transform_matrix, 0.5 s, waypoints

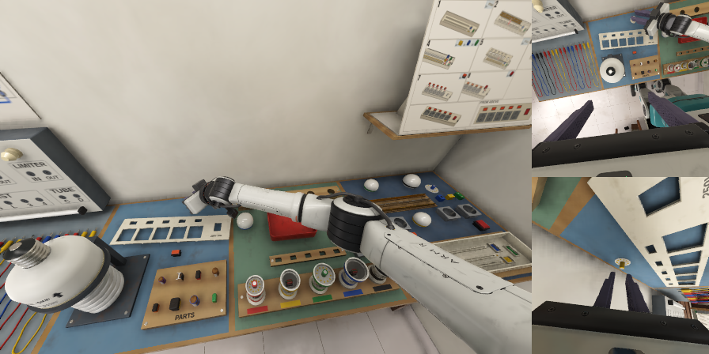R 610 216 46, 53 58 -62, -74 67 0, 25. L 268 350 450, 0 0 -100, 0 -100 0, 128. Base. Head -6 43. Camera 152 -8 550, 73 -7 -68, -10 -99 0
right matrix: -0.421 -0.738 0.527 0.610 -0.459 0.675 0.578 0.216 -0.782 0.001 -0.623 0.046; gripper: 0.025
left matrix: 1.000 0.001 0.001 0.268 0.001 -1.000 0.000 0.350 0.001 0.000 -1.000 0.450; gripper: 0.128
base: 0.000 0.000 0.000
head: -0.100 0.751

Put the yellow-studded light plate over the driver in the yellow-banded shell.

right matrix: -0.420 -0.738 0.528 0.611 -0.459 0.675 0.577 0.215 -0.783 0.000 -0.622 0.027; gripper: 0.000
